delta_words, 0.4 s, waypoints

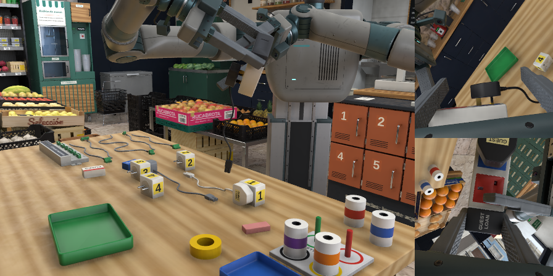R 111 6 793, 86 49 13, 31 -71 63, 55. L 49 46 882, -76 43 -49, -14 62 77, 128. Camera 364, 0 23 97, 100 0 0

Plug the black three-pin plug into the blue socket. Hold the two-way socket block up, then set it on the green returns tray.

R right 4 up 2 away 2 tipnear 1 ccw 2 tipleft 2 close 10 L right 15 up 10 away 10 tipaway 0
